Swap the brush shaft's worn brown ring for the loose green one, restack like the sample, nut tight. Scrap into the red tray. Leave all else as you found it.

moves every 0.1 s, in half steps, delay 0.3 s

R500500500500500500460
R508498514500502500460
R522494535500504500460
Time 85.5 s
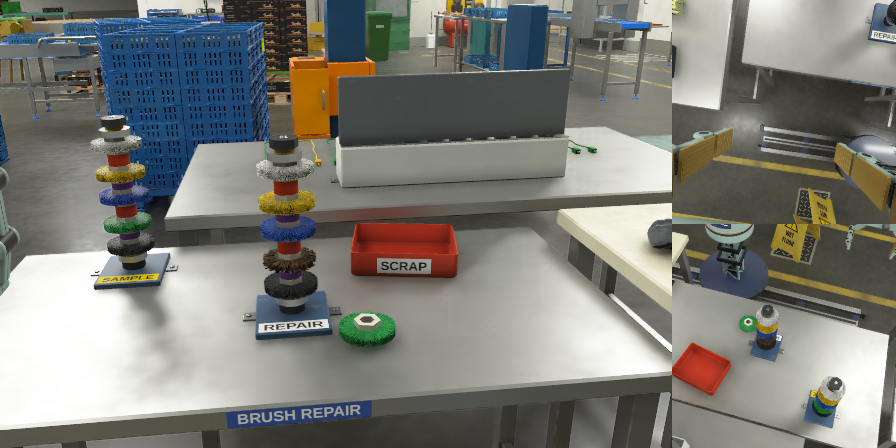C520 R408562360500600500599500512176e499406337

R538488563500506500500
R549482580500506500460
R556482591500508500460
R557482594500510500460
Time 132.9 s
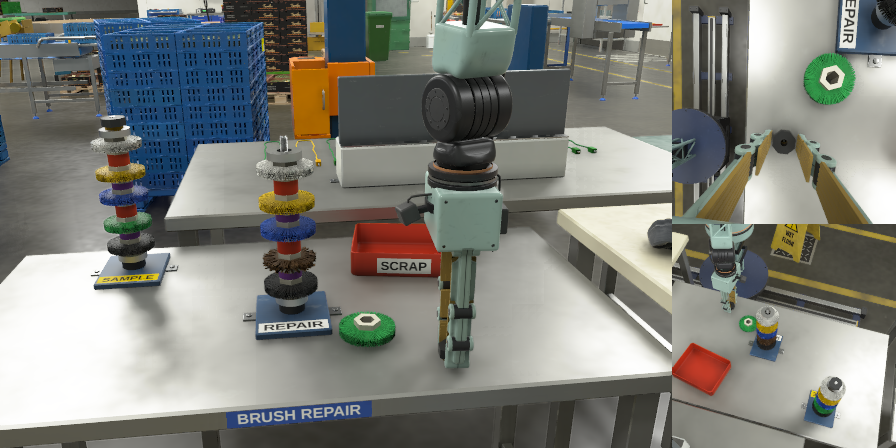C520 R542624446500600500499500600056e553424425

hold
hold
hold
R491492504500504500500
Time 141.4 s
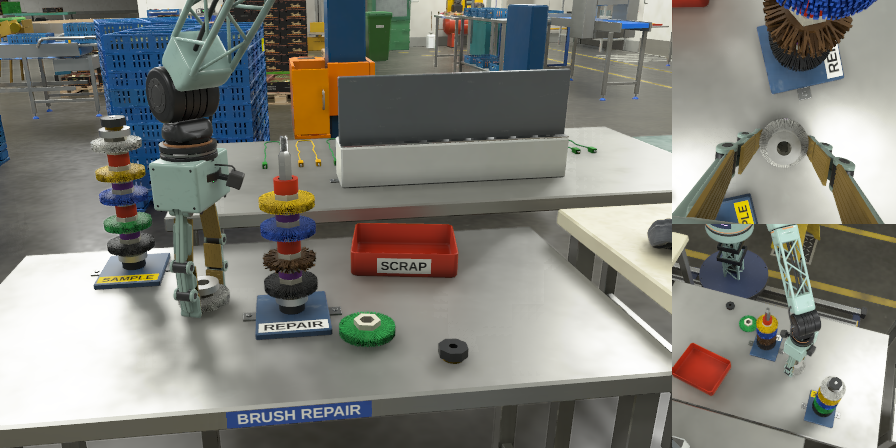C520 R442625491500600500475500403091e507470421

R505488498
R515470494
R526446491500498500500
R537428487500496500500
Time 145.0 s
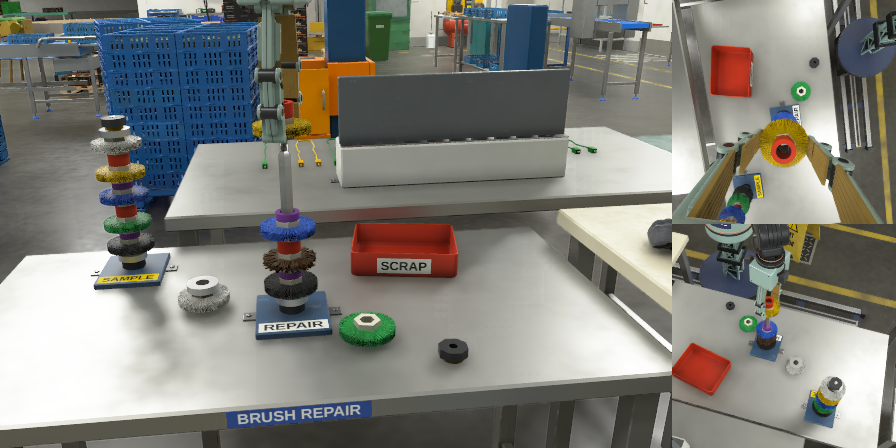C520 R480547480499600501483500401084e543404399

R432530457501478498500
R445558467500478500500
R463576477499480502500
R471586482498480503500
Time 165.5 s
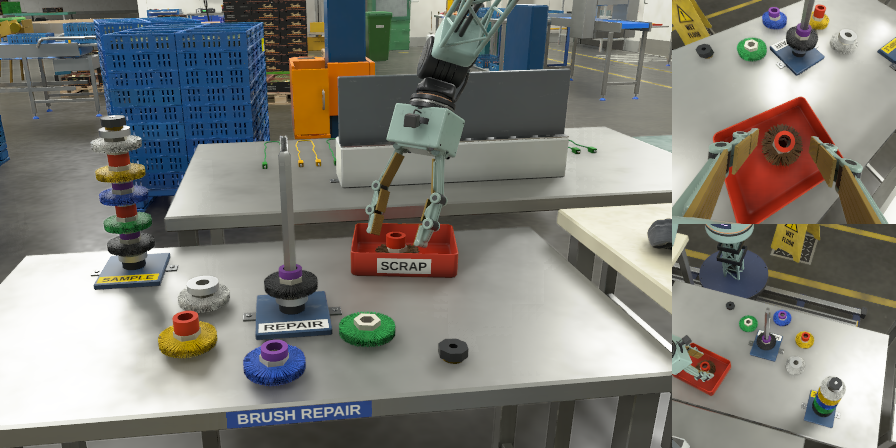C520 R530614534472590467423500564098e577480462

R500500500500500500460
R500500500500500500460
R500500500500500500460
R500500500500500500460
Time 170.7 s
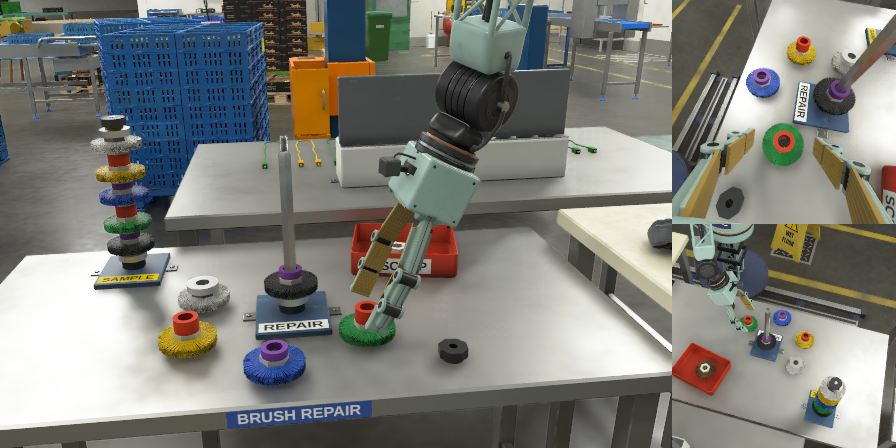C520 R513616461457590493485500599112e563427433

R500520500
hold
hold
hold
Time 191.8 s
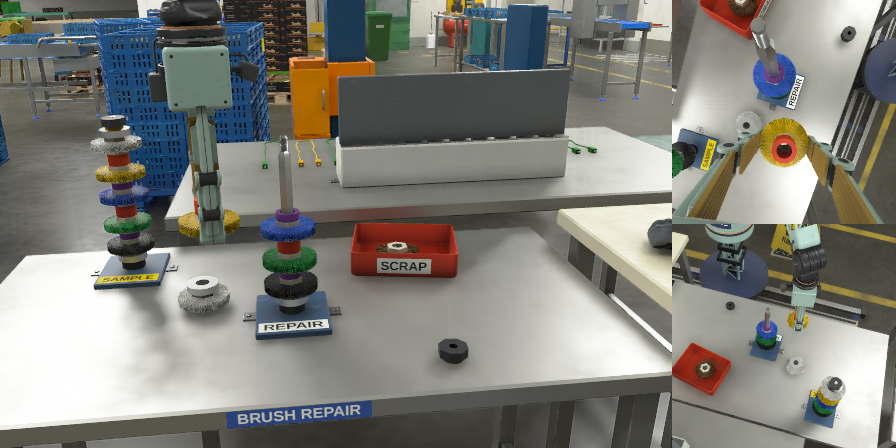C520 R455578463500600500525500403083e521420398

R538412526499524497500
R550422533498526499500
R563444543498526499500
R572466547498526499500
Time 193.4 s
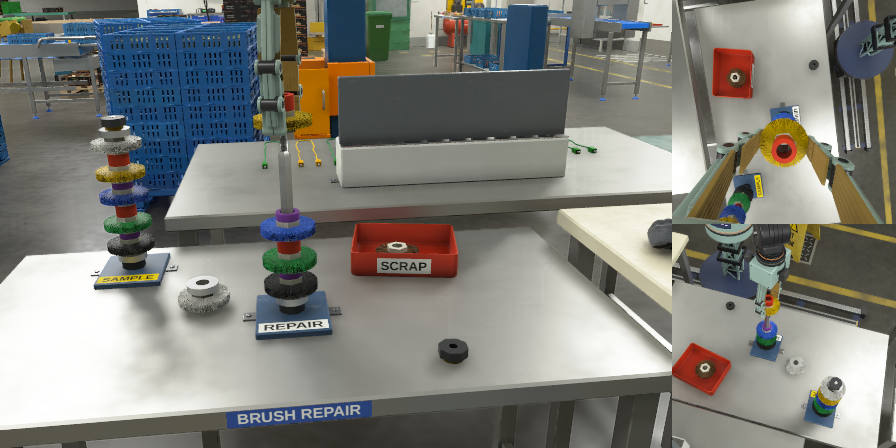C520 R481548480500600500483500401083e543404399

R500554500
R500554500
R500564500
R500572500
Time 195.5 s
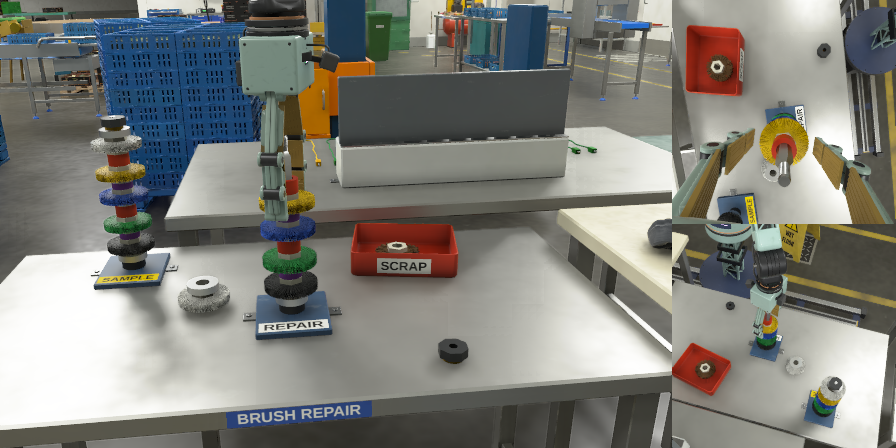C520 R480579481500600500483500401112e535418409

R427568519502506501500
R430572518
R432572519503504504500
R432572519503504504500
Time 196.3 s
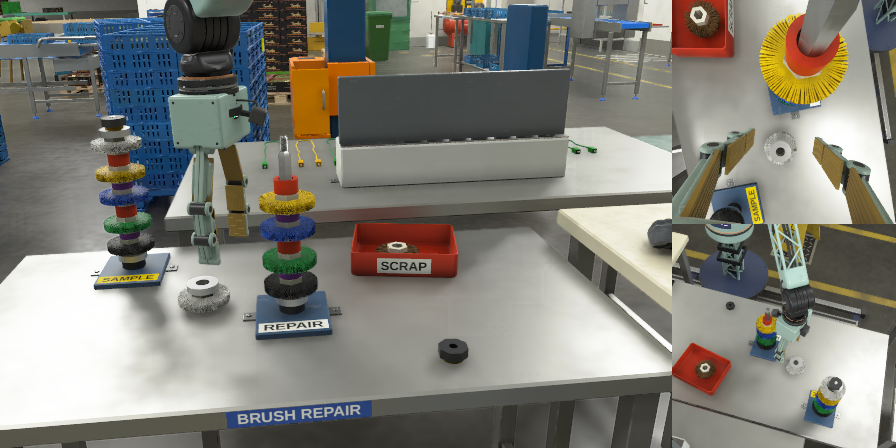C520 R452601488502600499477499403112e515448417

hold
hold
R502500501
hold
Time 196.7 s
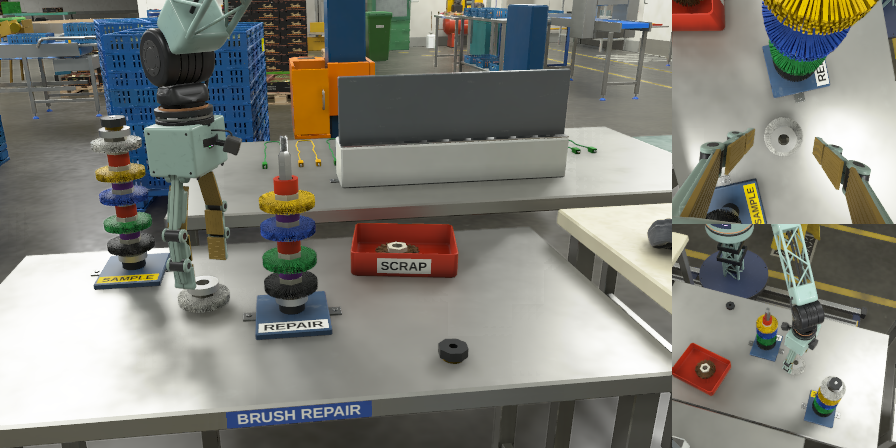C520 R442611491501600499475499403112e509462419

hold
R499514502
R499532502
R500546500
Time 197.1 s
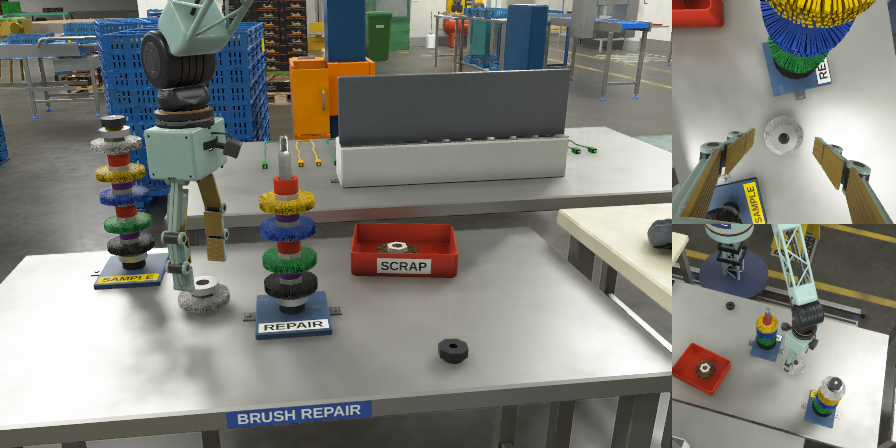C520 R442612491500600500475500403112e509461419

R501546498
R500542500
R500534500
R500518500
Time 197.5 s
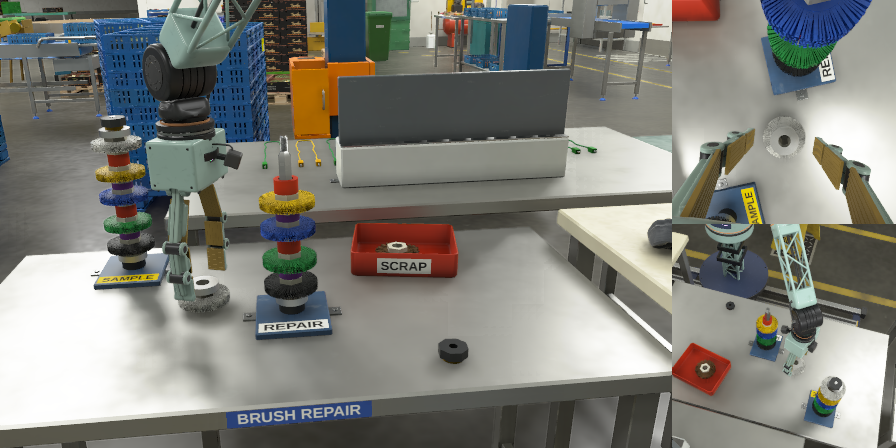C520 R442617491500600499475500403112e508466420

R500504500
hold
hold
R500500500500500500460
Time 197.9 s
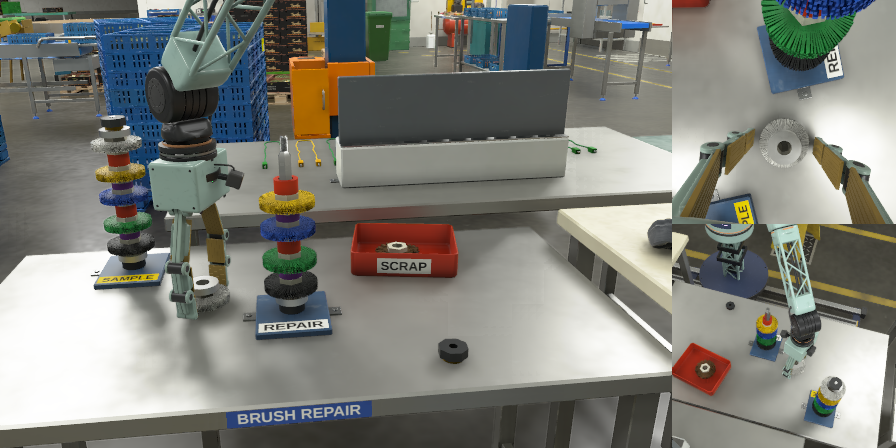C520 R442625491500600499475500403112e507470421

R500500500500500500460
R500500500500500500460
R500500500500500500460
R500500500500500500460
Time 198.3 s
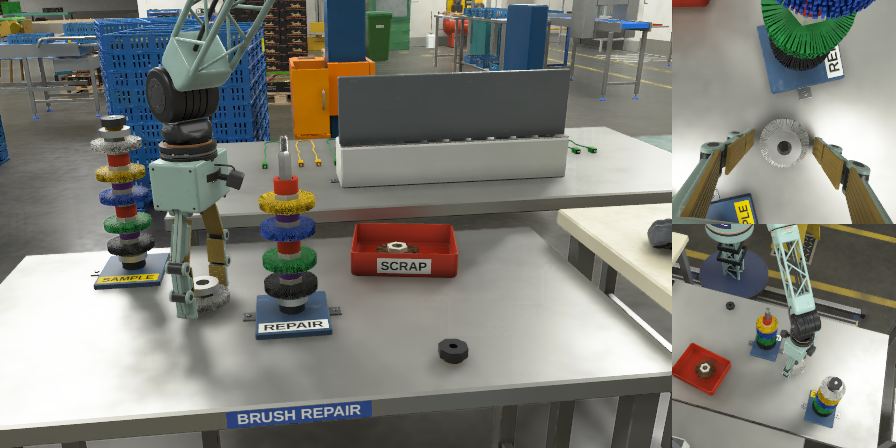C520 R442624491500600500475500403107e507470421

R500500500500500500490
R500486500500498500490
R500460500500496500490
R503438502500490500500
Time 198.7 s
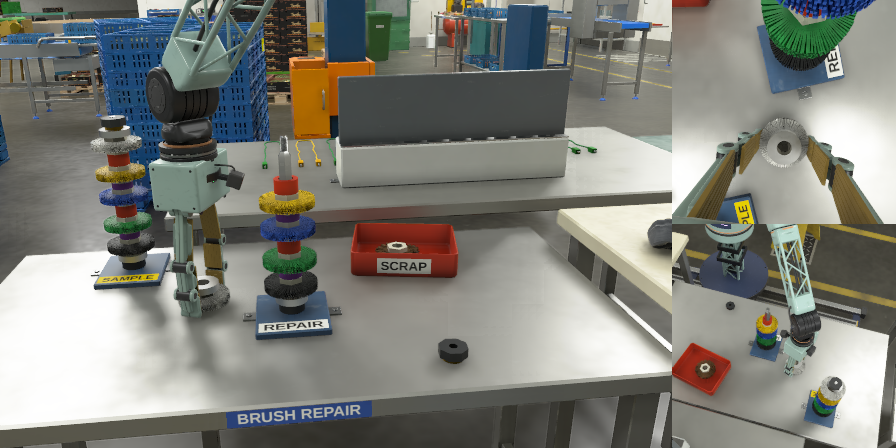C520 R442624491500600500475500403084e507470421

R510432503500478500500
R511436504500470500500
R514438503498466499500
R513440505499464497500
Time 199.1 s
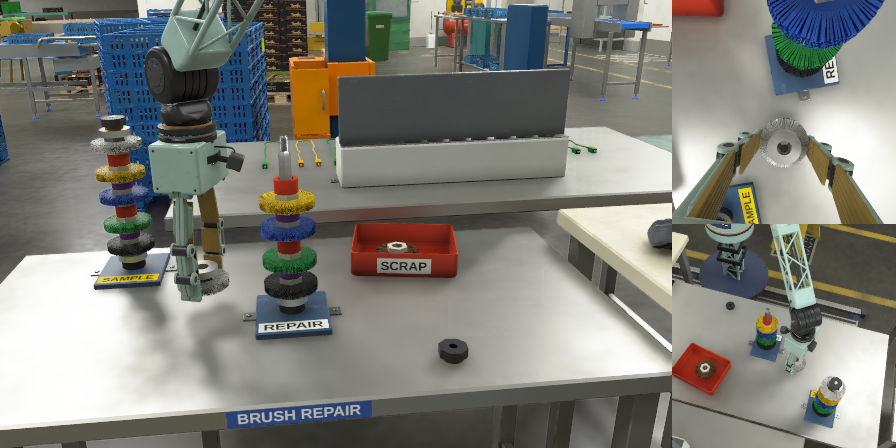C520 R443615491500600500481500402083e508465420

R516442504499462497500
R514440503498462499500
R514440503498464499500
R515442506498464499500
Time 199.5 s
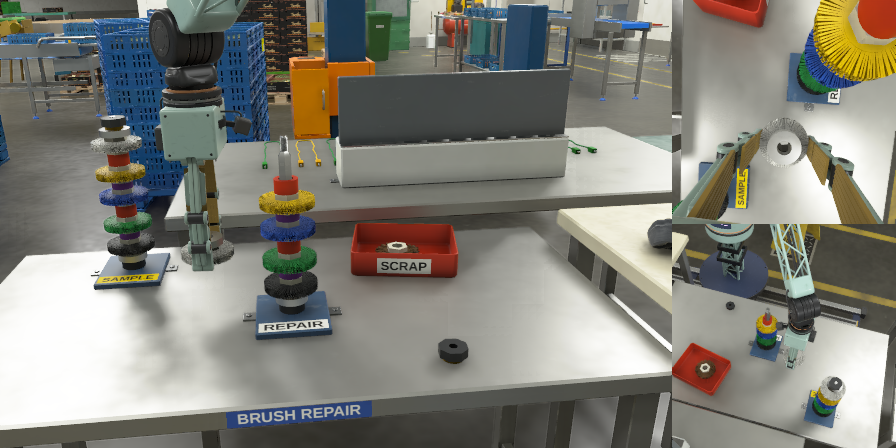C520 R446602492500600501507501400083e512455418

R516442504498464499500
R515442506500464500500
R514440503501464498500
R513440505499462497500
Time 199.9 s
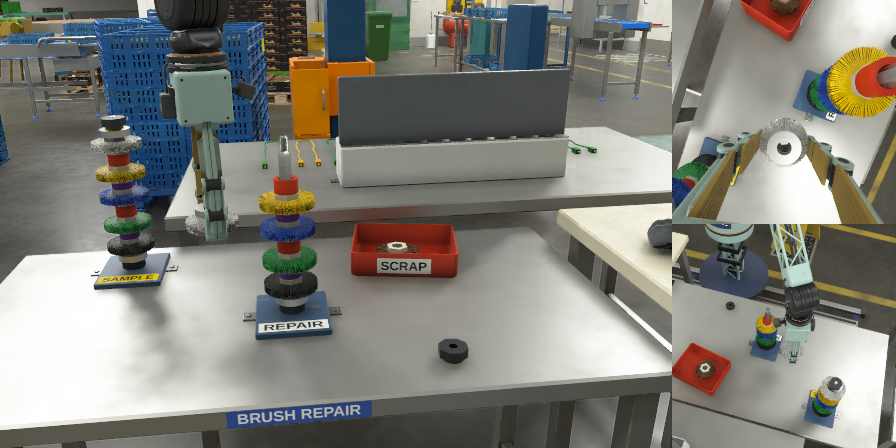C520 R449590493499600500535500406083e516446417

R513442505499462497500
R516444504498464499500
R514440503500464500500
R514440503500464500500
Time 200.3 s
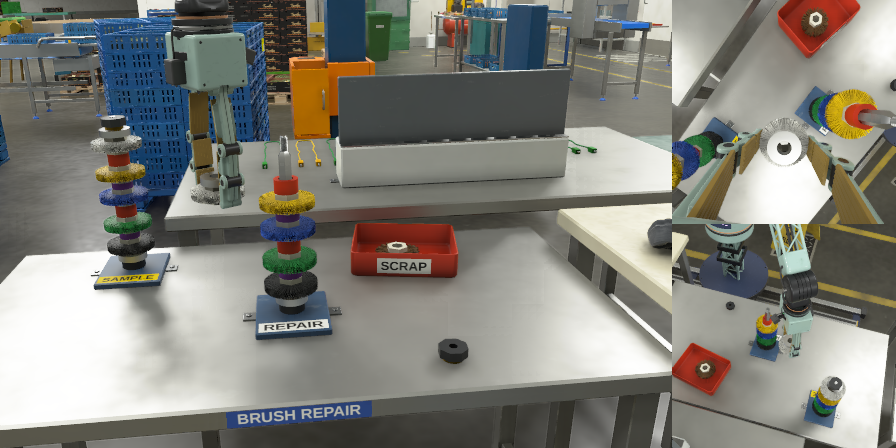C520 R452577494500600500560500420083e520438414

R514442503498464499500
R516444504498464499500
R517446503498464499500
R521448500501464498500
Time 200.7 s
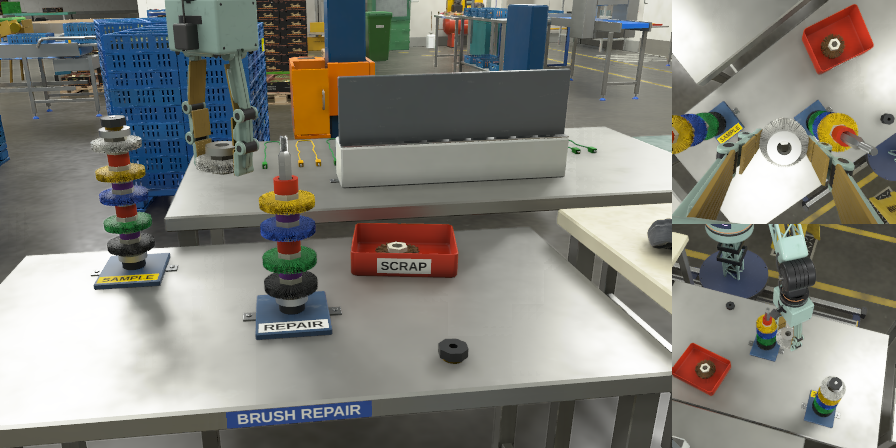C520 R455564495499600501580501440083e524431412

R524454495501464498500
R526462490498464499500
R527466488498464499500
R530472483498462499500
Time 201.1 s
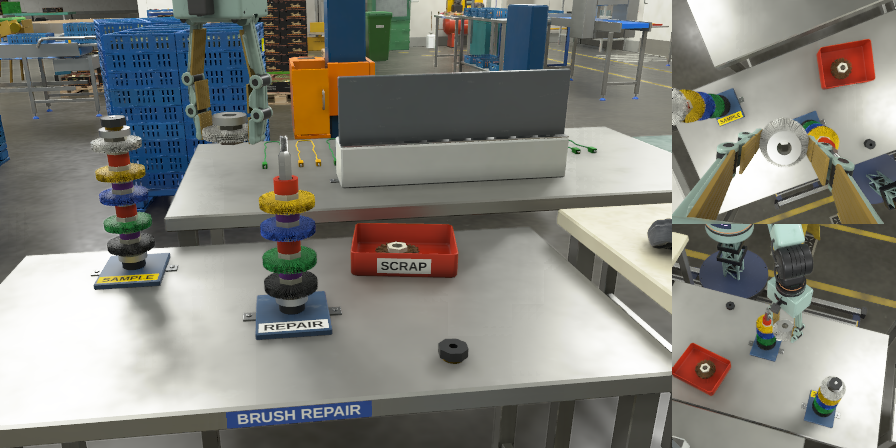C520 R459553495499600501593501464083e528425410

R535476478499462497500
R540484474499464497500
R543490469498464499500
R545494466498464499500
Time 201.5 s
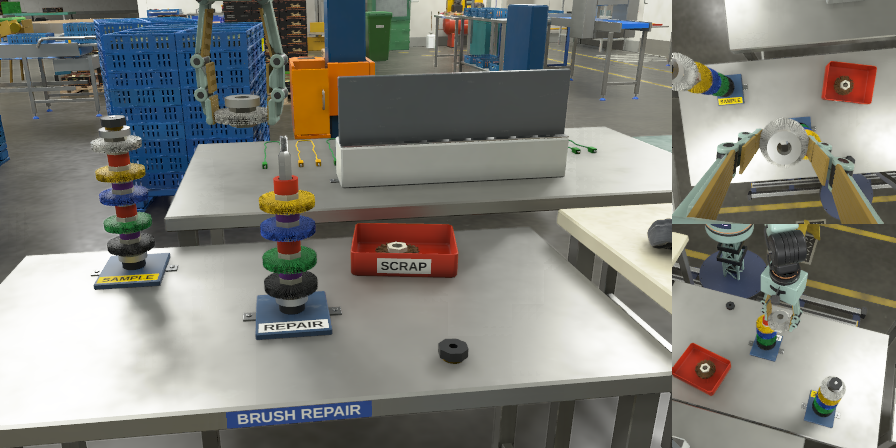C520 R466546492499600500600501492083e533417407

R547496465498464499500
R543498469499468497500
R533498475499476497500
R518498485498486499500
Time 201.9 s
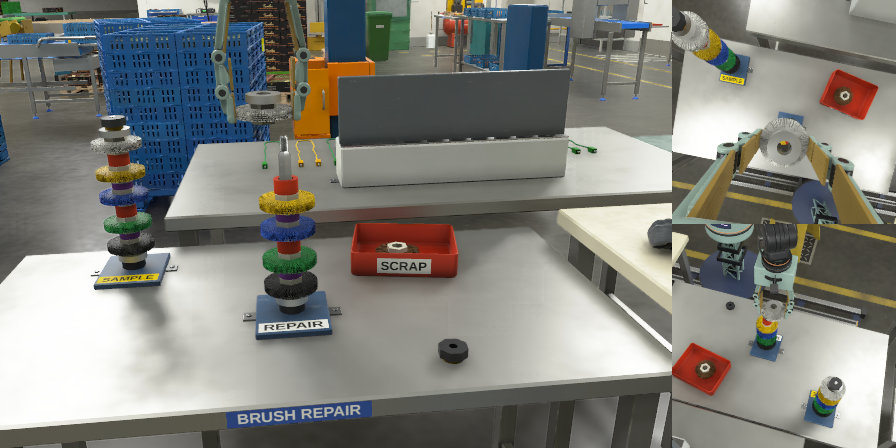C520 R475544485499600501598501519083e540408402

R507500495497494498500
hold
hold
hold
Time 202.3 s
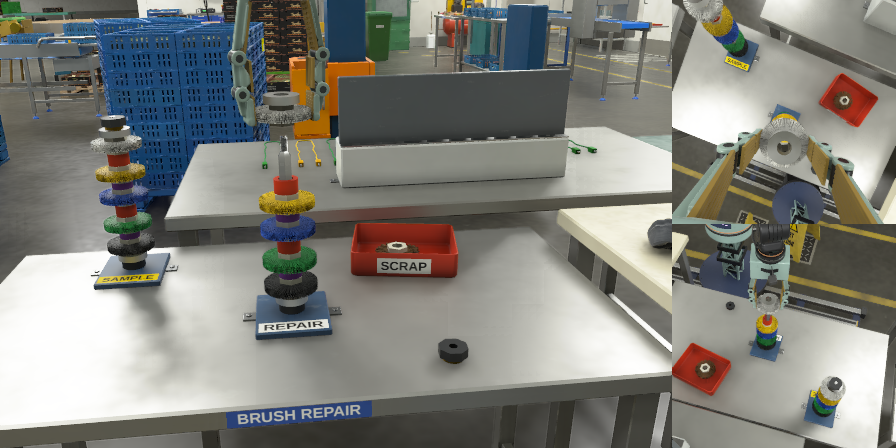C520 R481544480499600501594501535083e544402398

R501516498
R501534498
R500546500
R500546500
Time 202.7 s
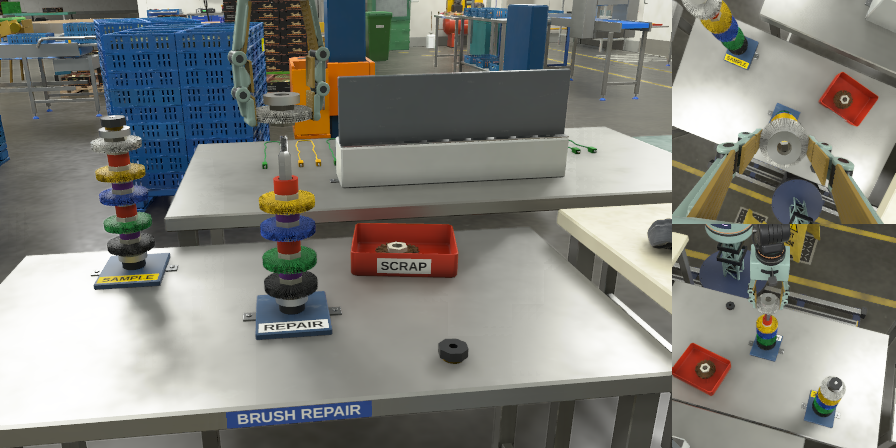C520 R481544480500600500594500535083e544403398

R500546500502500501500
R500546500
R500540500
R500536500
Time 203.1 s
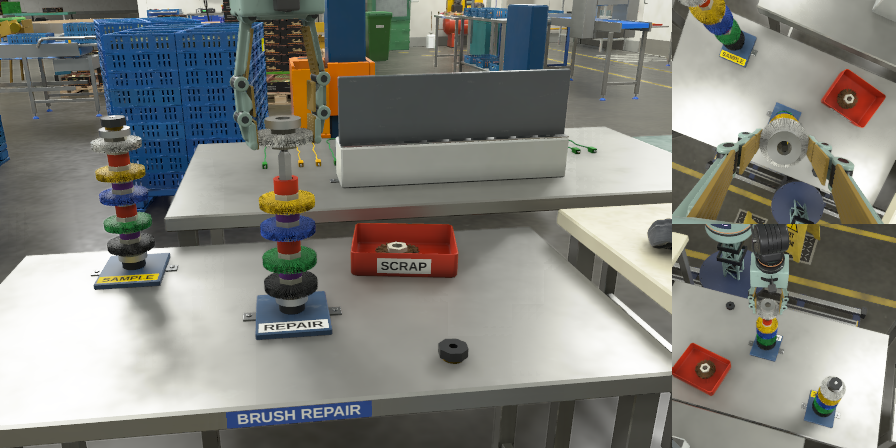C520 R481554480500600499594500535083e542406401

R500528500
R500522500
R500512500
hold
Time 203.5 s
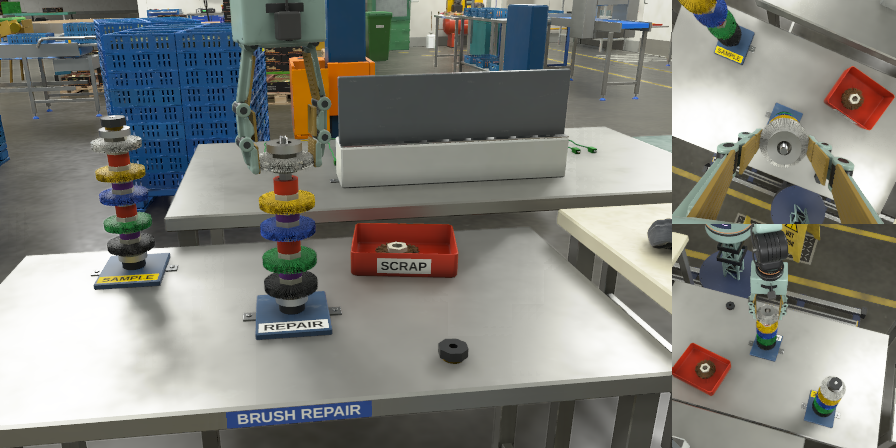C520 R481563480500600500594500535083e540410404

hold
R500502500500500500528
hold
hold
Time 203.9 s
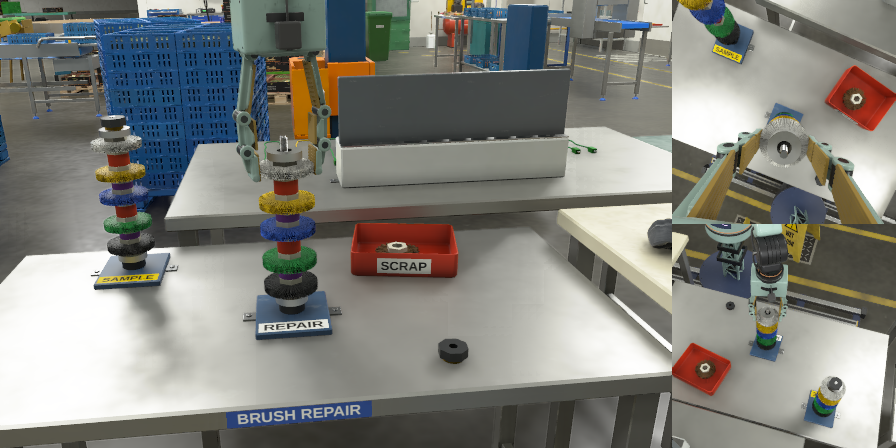C520 R481565480500600500594500535083e539411404

hold
hold
hold
R505506491500496500500
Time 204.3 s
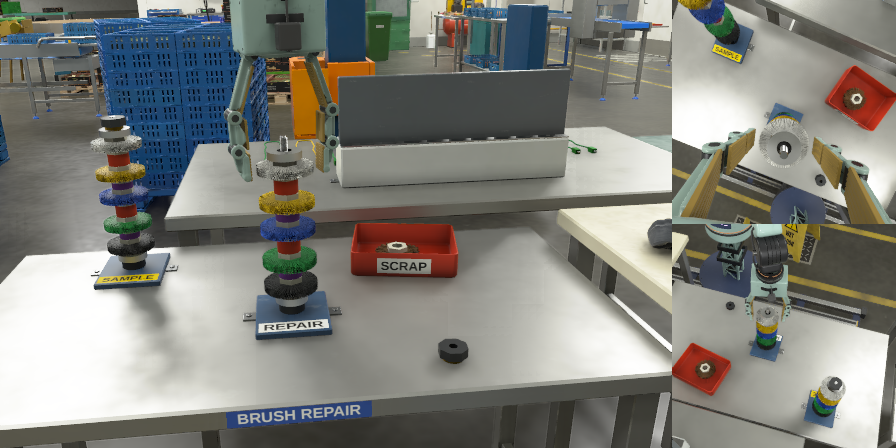C520 R481565480500600500594500535112e539411404

R513516477500488500500
R522530462500478500500
R533542450500470500500
R541548447500466500500
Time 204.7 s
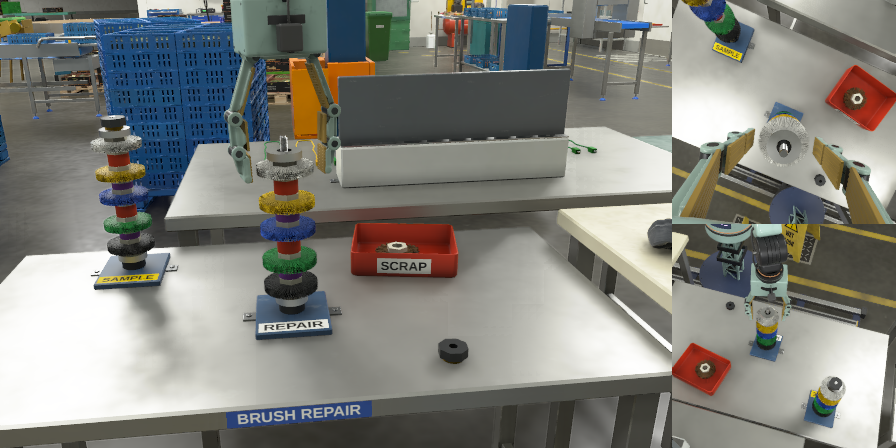C520 R482566479500600500593500537112e539411404

R547548449500464500500
R553548454498464499500
R558548459498464499500
R562548464498464499500
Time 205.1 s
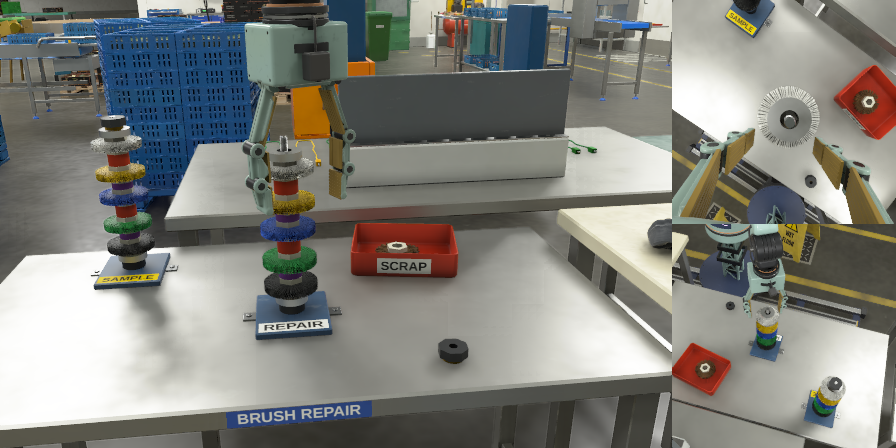C520 R489576469500600501582500557112e540408402

R566548468498466499500
R570548473498466499500
R572548474499464497500
R572546474499464497500
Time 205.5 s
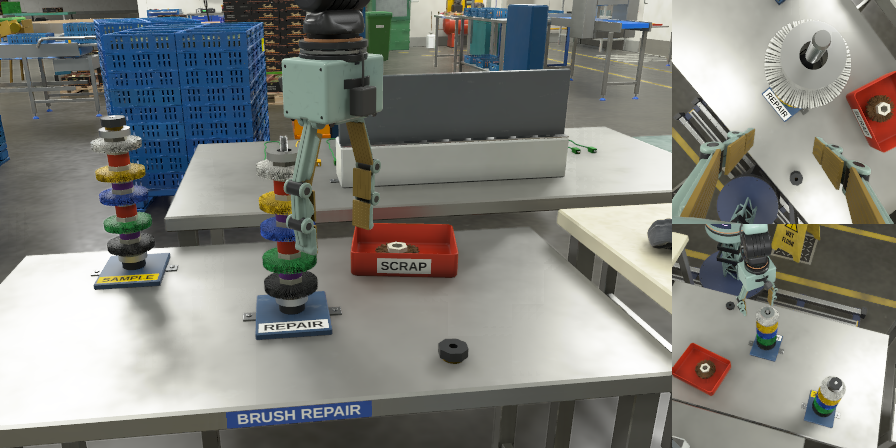C520 R502586460499600501563500578112e543407402

R571546476499466497500
R572546474499466497500
R572546474499464497500
R572548474498464499500
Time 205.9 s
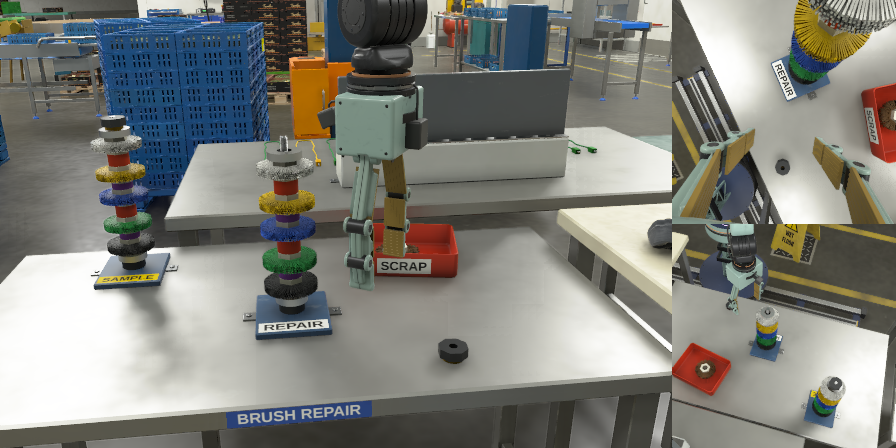C520 R517597454499600500540500592112e548408407

R571548476498466499500
R563540478501470498500
R547530483501476498500
R527518488499486497500
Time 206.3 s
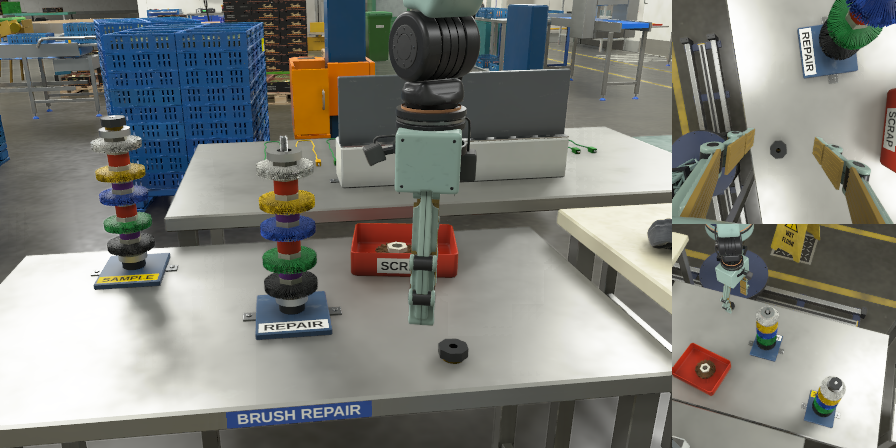C520 R533607449499600500514500599112e553411413

R512508495
hold
hold
hold
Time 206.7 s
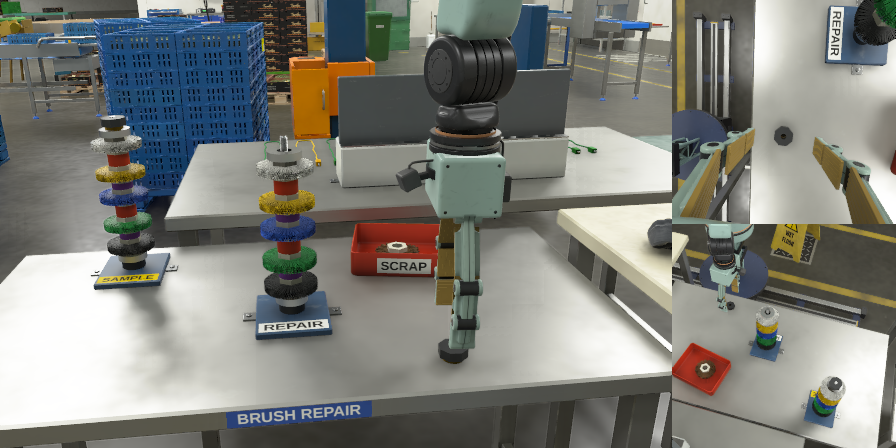C520 R542613446499600500499500600112e556414418

R500524500500498500460
R500546500500498500460
R499556502500500500460
R500546500500500500463
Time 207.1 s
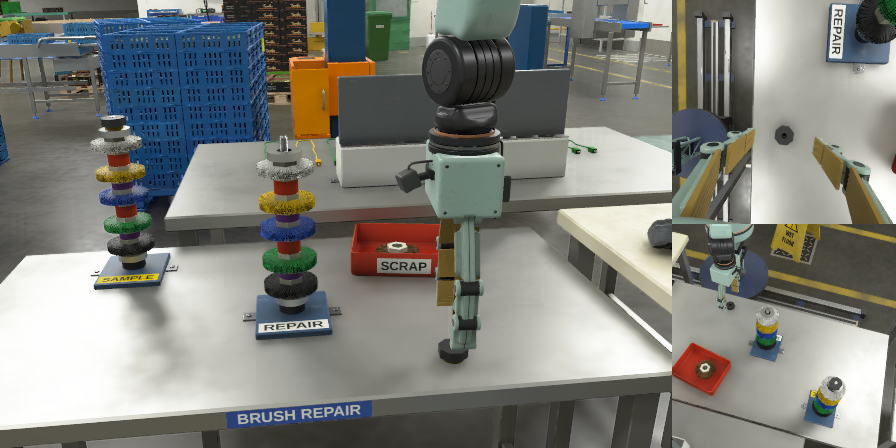C520 R542613446500600500499500600112e556414418

R500526500
hold
R500498500
hold
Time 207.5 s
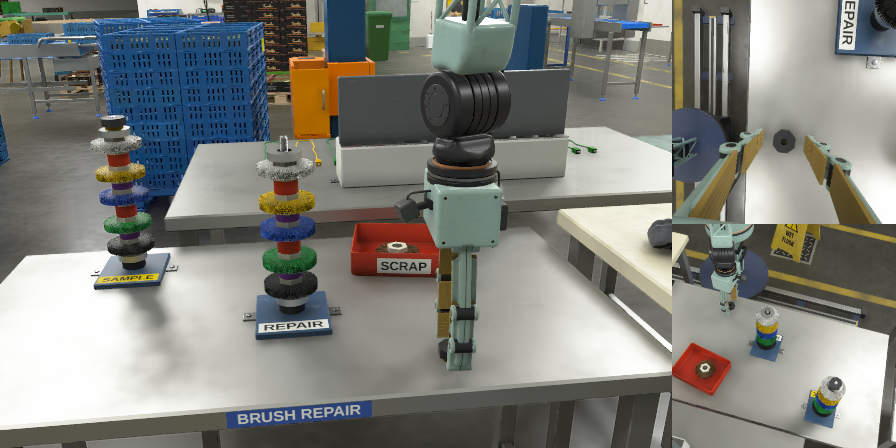C520 R542624446500600499499501600072e553423424

hold
hold
hold
R500500500500500500460
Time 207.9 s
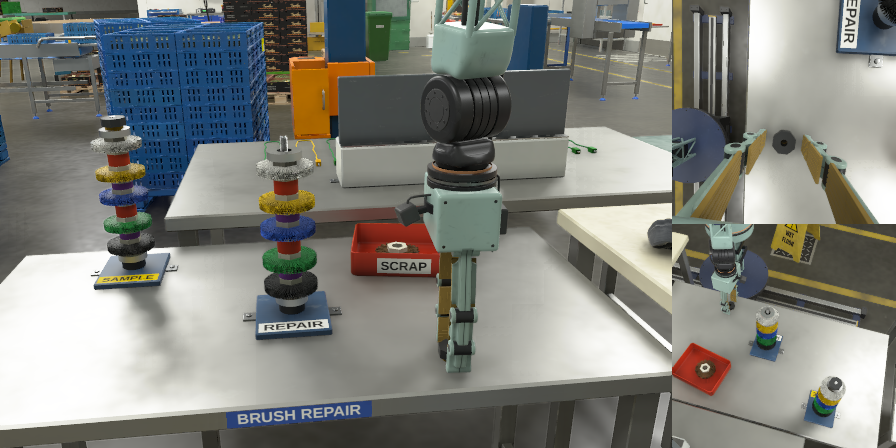C520 R542624446500600500499500600070e552424425

R500500500500500500460
R500500500500500500460
hold
R500500500500500500460
R500500500500500500460
R500500500500500500490
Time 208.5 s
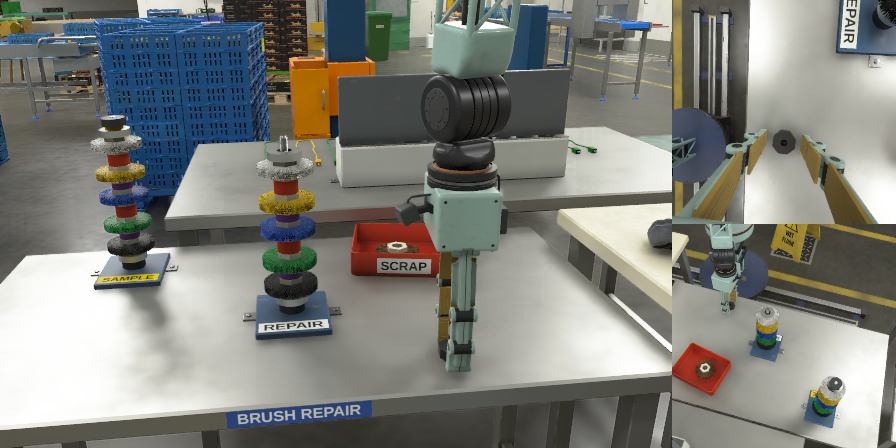C520 R542624446500600500499500600061e552424425

R500500500500500500490
R500496500500498500490
R499474502
R494450503500494500500
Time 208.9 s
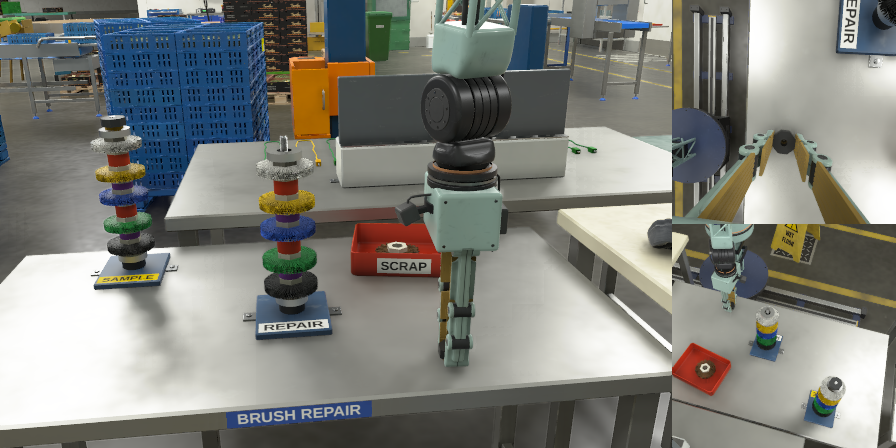C520 R542624446500600500499500600040e552424425

R484436507500484500500
R473436515500474500500
R467438518498468499500
R463442521498464499500
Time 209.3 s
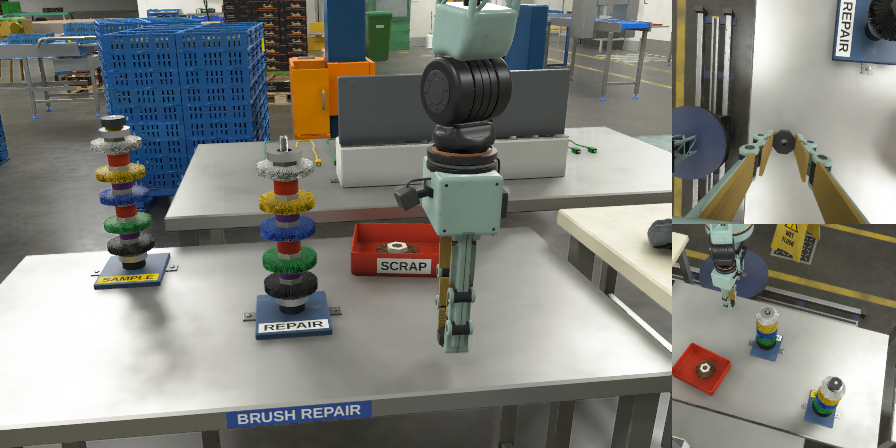C520 R541617446500600500495500600040e554419422

R463446521500464500500
R465446522500464500500
R465444522501464503500
R463444521499464502500
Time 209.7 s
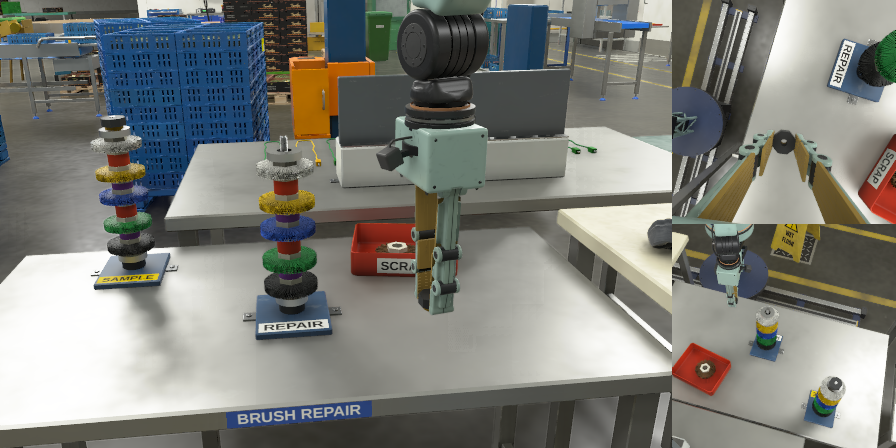C520 R534604450500600500470500595040e554410413

R463444521502464501500
R463444521500464500500
R465444522500464500500
R465446522499464502500
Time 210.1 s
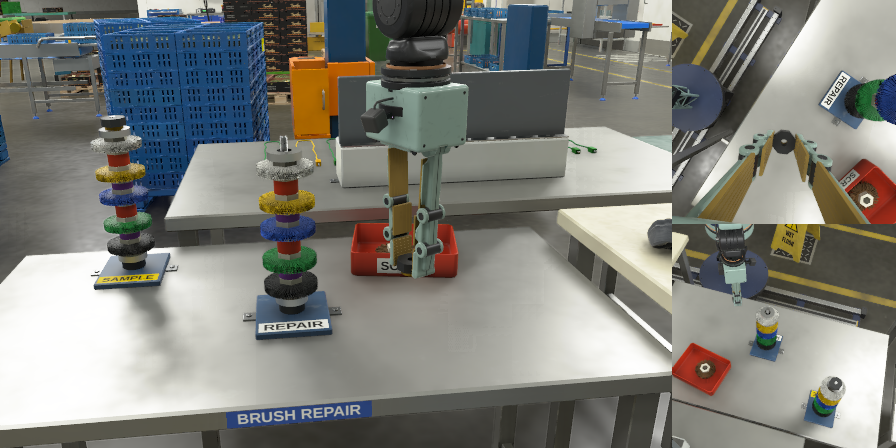C520 R526591455500600500445500584040e555404407

R464444519499466502500
R463444521502466501500
R463446521502464501500
R465444522500464500500
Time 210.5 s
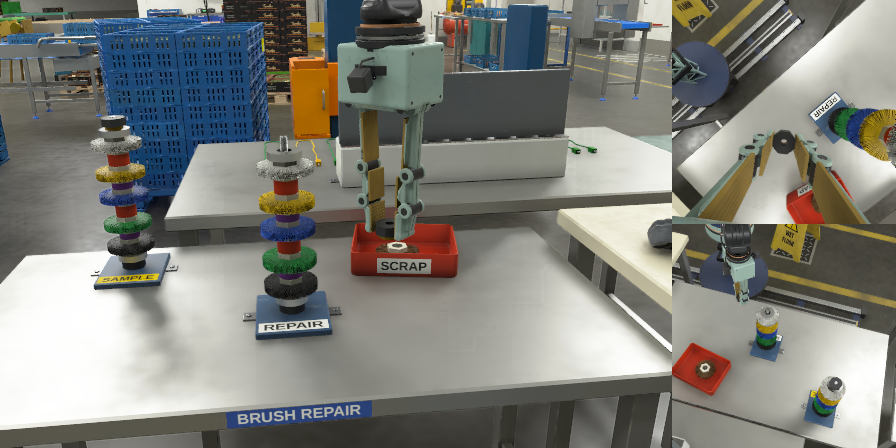C520 R518579459500600500425501566040e555400401

R465444522499464502500
R463446521499464502500
R463446521502464501500
R463444521502464501500
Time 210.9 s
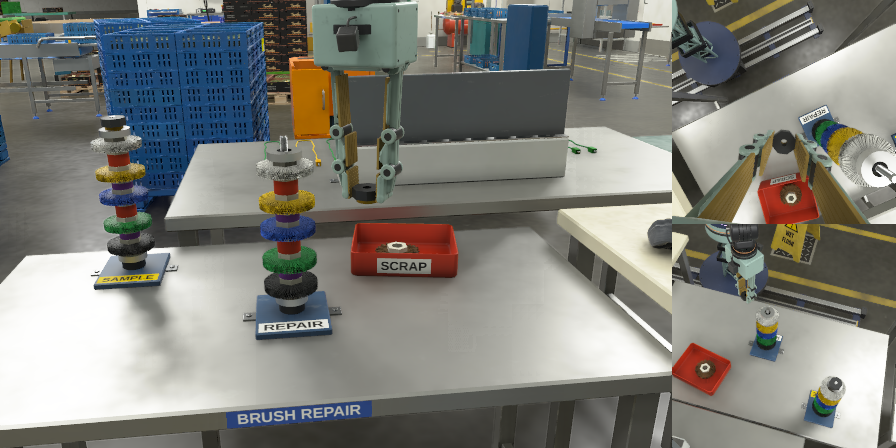C520 R510567464501600500410501543040e554396397

R463444521500464500500
R465448522499466502500
R462454522499466502500
R459460523500464500500
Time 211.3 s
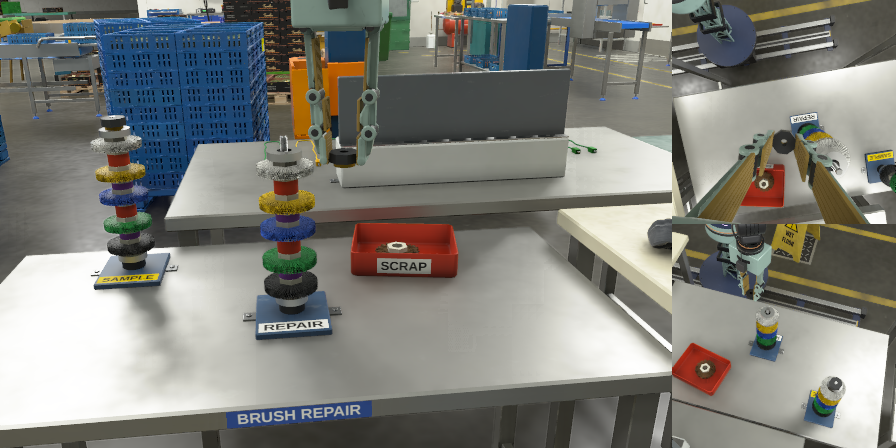C520 R503555468500600500401500517040e554394394

R456470526502464501500
R453480526502464501500
R452490528501464503500
R451500530501466503500
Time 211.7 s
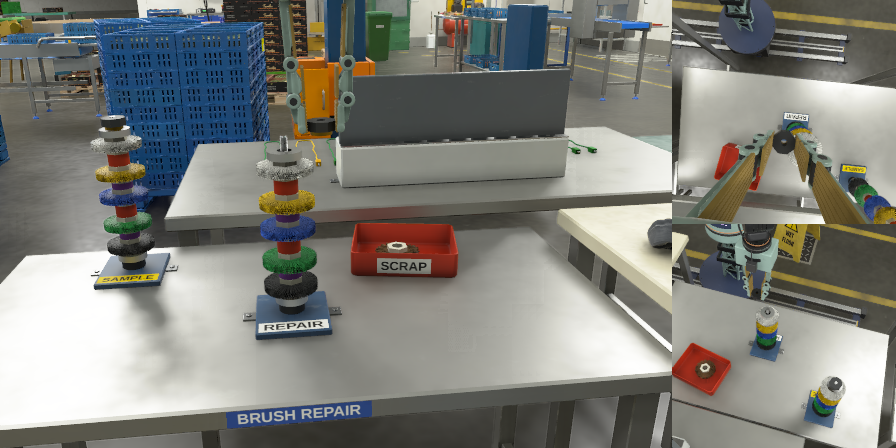C520 R494545473501600500401501490040e552395393

R459504523502474501500
R471504516502482501500
R483504509502490501500
hold
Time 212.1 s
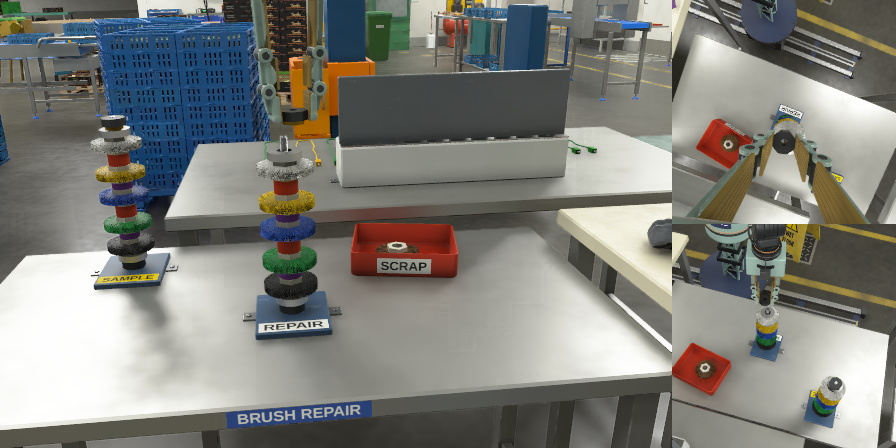C520 R484543479500600499406500465040e546400396

hold
hold
R500512500
R498526499
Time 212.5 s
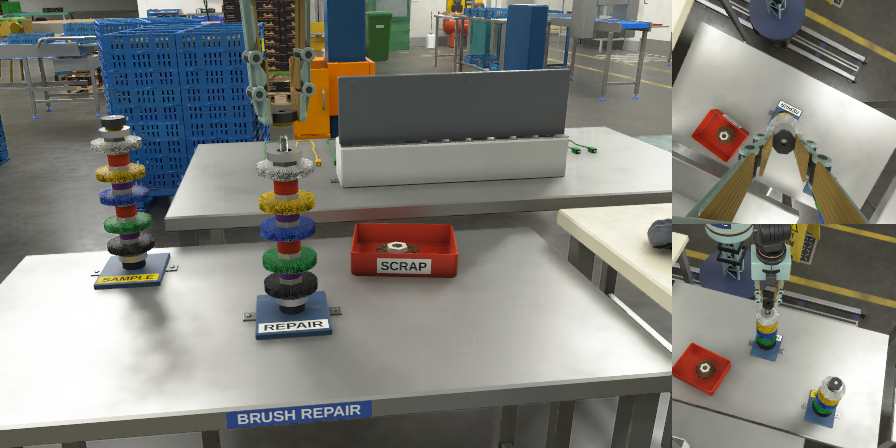C520 R481544480501600500409500459040e543403398

R498530499
R501526498
R500522500
R500522500
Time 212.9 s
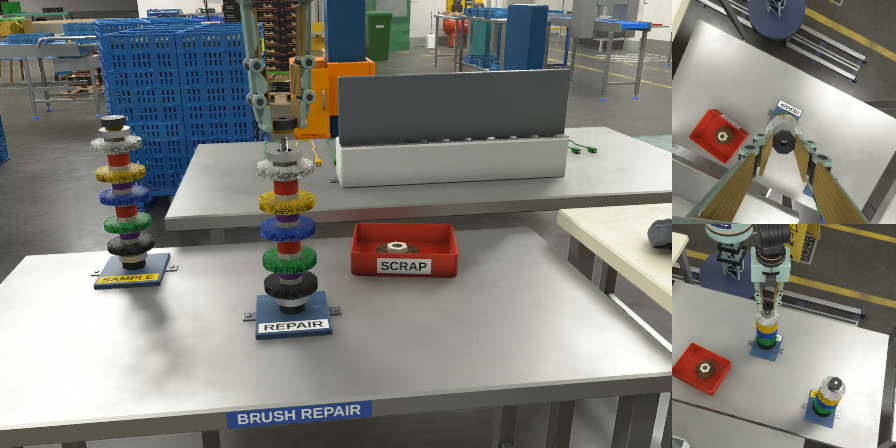C520 R481547480500600500409500459040e543404399

hold
R500504500
hold
hold
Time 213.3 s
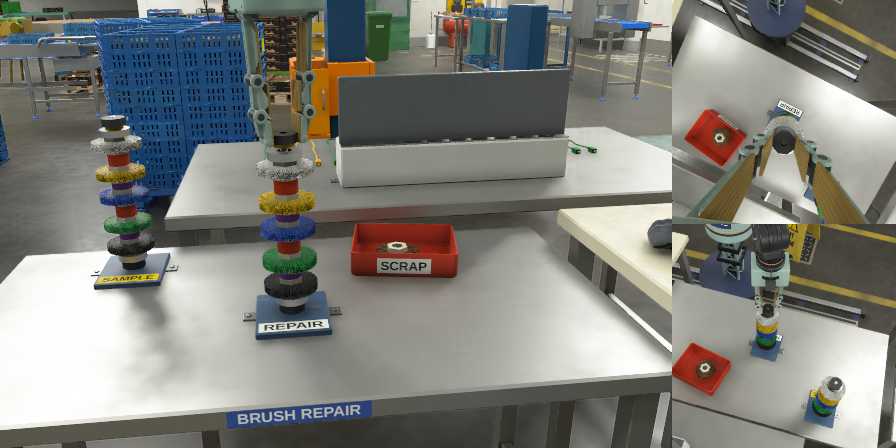C520 R481552480500600500409500459040e542406400

R500504500500534500500
R500504500500568500500
R500504500500582500500
R500504500500584500500
R500504500500584500500
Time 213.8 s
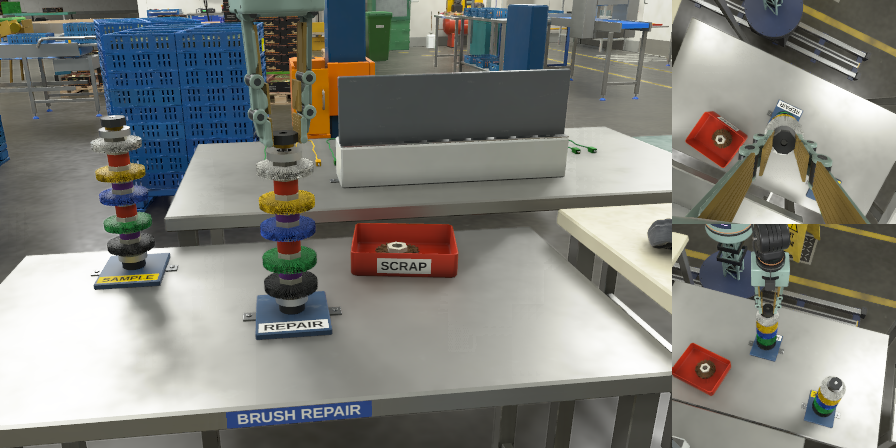C520 R481552480500600500405500468040e542406400

R500504500500584500500
R500504500500584500500
R500504500500584500500
R500504500500582500500
